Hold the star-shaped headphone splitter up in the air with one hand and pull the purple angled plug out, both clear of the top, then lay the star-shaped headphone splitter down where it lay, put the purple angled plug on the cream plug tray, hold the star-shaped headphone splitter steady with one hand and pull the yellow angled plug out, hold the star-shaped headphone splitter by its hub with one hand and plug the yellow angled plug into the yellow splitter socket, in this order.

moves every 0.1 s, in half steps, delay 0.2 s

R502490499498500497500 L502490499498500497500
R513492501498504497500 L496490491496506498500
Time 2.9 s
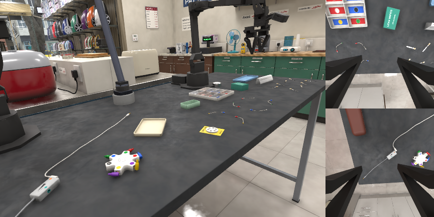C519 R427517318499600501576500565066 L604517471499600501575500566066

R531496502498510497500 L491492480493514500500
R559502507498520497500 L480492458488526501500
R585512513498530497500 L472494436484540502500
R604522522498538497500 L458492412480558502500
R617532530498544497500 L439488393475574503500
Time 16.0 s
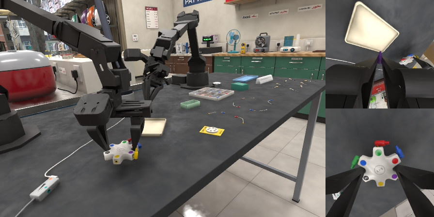C519 R474558341498600499600502493055 L488548391467585458547476415007

R503514500
hold
hold
hold
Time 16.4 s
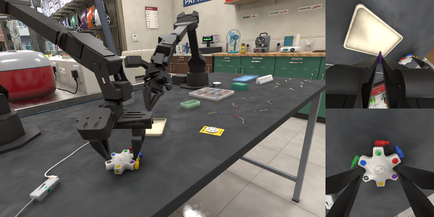C519 R474562341498600499600502493055 L488551391467585458547476415007

hold
R503496500499500498510
R503496500499500498507
hold
hold
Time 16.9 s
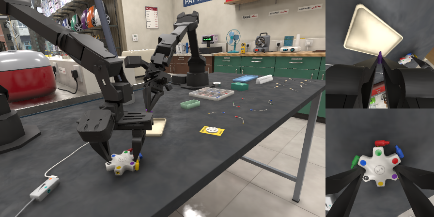C519 R474563341498600499600502493063 L488551391467585458547476415007

R506480498499500496500 L499496496498494501500
R513450498497500492500 L501504492498482501500
R515428497497500490504 L503516490497474500500
R515410494499500488500 L503530493497472500500
R517408493 L501534494497478500500
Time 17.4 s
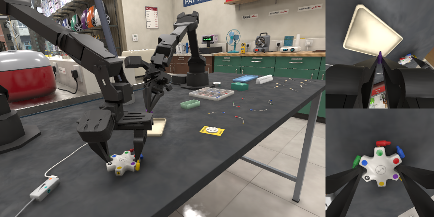C519 R474562341497600500600503492063 L489552390469585457552477418007

R514424492 L501534494
L502528496
L502524496
L502514496
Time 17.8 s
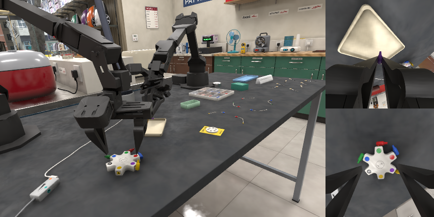C519 R474556341498600501600502492066 L489558389475585453561476424007

L502506496
hold
hold
R507484495500498493500 L502494496498498501517
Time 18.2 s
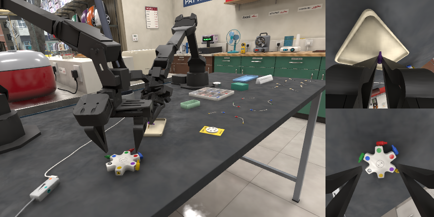C519 R474555341498600501600502492066 L489561389475585453561476424007

R502506496499498496500 L502488496
R502518499500498497500 L499458491494498502500
R502524499 L498420487491500504500
R502524499 L498388484
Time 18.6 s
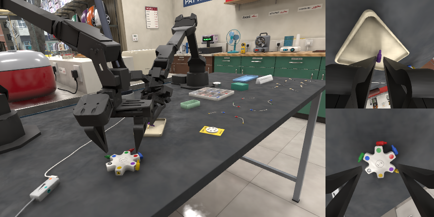C519 R475556341499600501600501493066 L489562389475585453561476425022

R502520499 L507358485490502507500
R502518499 L533334499494508512500
R502516499499500498500 L562324518500514517500
R502514499 L580320537503522525500
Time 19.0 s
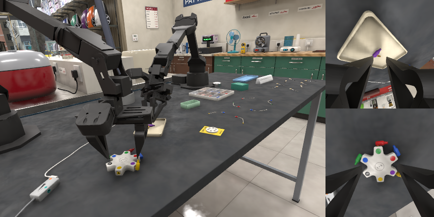C519 R475560341499600501600501494066 L490556390475586455560478423024

R502510499 L586322552503528532500
R502506499 L579320559497534541500
L569314559490538544500
L559314556479538547500
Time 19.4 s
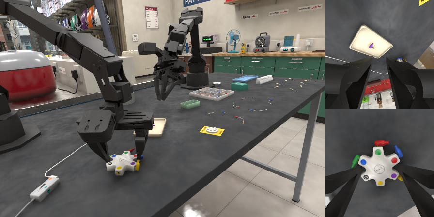C519 R475563341499600501600501494066 L501538396460585465551489415024

L550320553472534544500
L537340545471528538500
L525366536474520528500
L514400527479512519500
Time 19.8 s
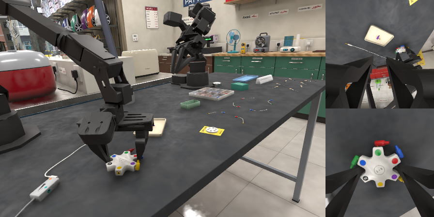C519 R475563341499600501600501494066 L511517404436571472534494406024

L507428520485506510500
hold
hold
hold
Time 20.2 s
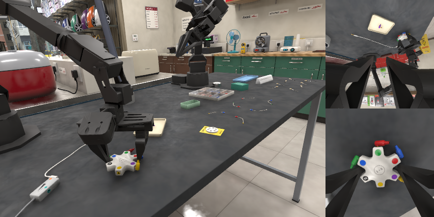C519 R475563341499600501600501494066 L513508406427563472529491405024

R502496499499500498460 L499454508
R502496499499500498460
R502496499499500498460
R502496499499500498490
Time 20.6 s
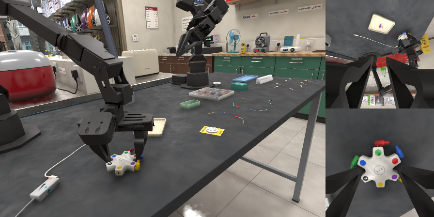C519 R475563341499600501600501494059 L513508407427563472529491405024

R502492499499500498490
R508464497498500494490
R514434492496500491500
R515404494
R520378498495498486500
R530364528498482477500
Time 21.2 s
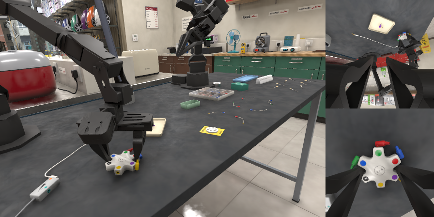C519 R474561341498600502600503494058 L513508407427563472529491405024

R542364566504464468500
R554376604508446455500
R561392628509434447500
R560410641507430441500
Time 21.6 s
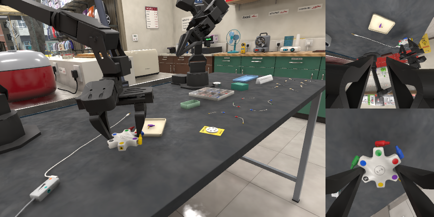C519 R478547349507600505599493509058 L513508407427563472529491405024

R557420646505428438500 L497458507490500503494
R555424650503430434500 L485474496491500501500
R550422651500434431500 L472494485
R541424645496440432500 L458512478494500502500
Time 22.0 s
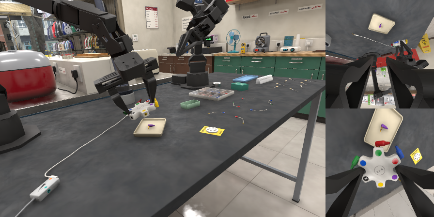C519 R487538370530594517582465545058 L513508406427563472529491405018

R533424633494446433500 L451526476
R522428607493458441500 L454528476
R514434578493470451500 L459520480
R506444547496482466500 L467512481
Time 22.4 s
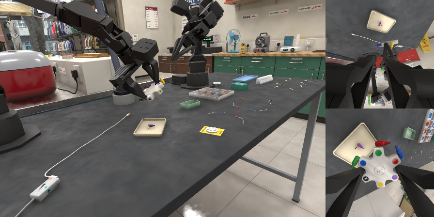C519 R493532391550581529549445568058 L507513404427562472529490405018

R503452525 L474506484
hold
L489490491
hold
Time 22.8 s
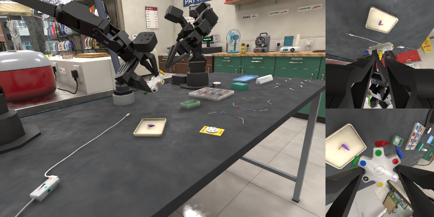C519 R493530397556576532538442572058 L503517402427562472529490405018

hold
hold
R501470502 L491490491497500502500
R503474500500500493500 L486496488498500501500
L482500488
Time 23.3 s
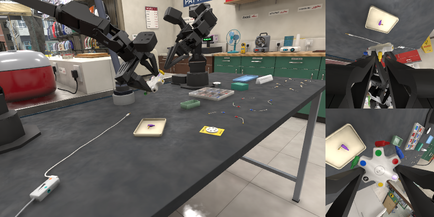C519 R493530397556576532538442572058 L503517402427562472529490405018

L481498491
L484496492
L487492492
L490492493
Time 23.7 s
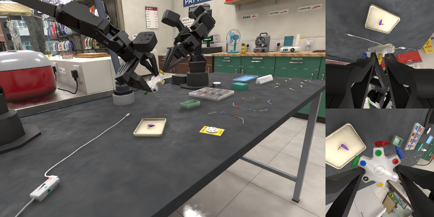C519 R493530397557576532538442572058 L500519401427563473528491404018

hold
L493486493
hold
L495484493
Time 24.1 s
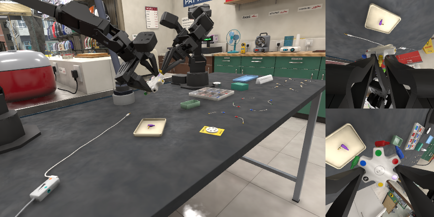C519 R493530397557576532538442572058 L500520401427563473528491404018

hold
hold
L498482494496498501482
hold
hold
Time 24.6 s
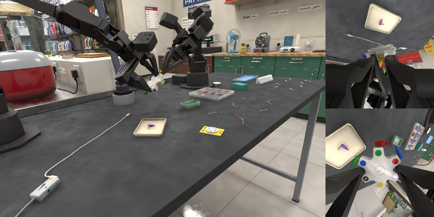C519 R493530397557576532537442572058 L499521400427563473528491404012

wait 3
R500482497499500496500 L505464497491498501500
R498488494498500497500 L513448498
R498490494496500498500 L519442499490496503500
R497492492 L523438498
R497492492497500500500 L527434500
L530430501
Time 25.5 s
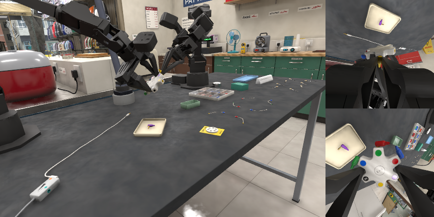C519 R493530397556576531537443573058 L499521400427563473529492405007

R499486496499500498500 L529428506
R502480499501500494500 L528430512488498501500
R505474504 L520434515490500500500
R507472507503500493500 L508442519
